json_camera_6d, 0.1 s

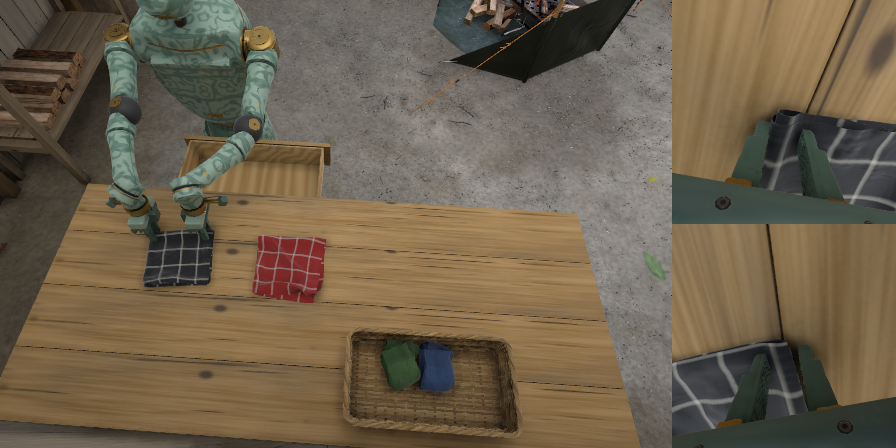R -586 29 1233, -1 60 80, -4 -80 60, 27. L -421 26 1235, -2 59 81, 5 81 -59, 27. Base. Camera 1900, 1 -48 -88
{"right": {"position": [-0.586, 0.029, 1.233], "rotation": [-0.999, 0.030, -0.034, -0.045, -0.797, 0.603], "gripper": 0.027}, "left": {"position": [-0.421, 0.026, 1.235], "rotation": [0.999, -0.028, 0.040, 0.047, 0.809, -0.587], "gripper": 0.027}, "base": [0.000, 0.000, 0.000]}

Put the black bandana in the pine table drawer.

{"right": {"position": [-0.582, 0.027, 1.233], "rotation": [-0.998, 0.044, -0.039, -0.059, -0.795, 0.604], "gripper": 0.023}, "left": {"position": [-0.421, 0.024, 1.236], "rotation": [0.999, -0.030, 0.041, 0.048, 0.813, -0.580], "gripper": 0.023}, "base": [0.000, 0.000, 0.000]}
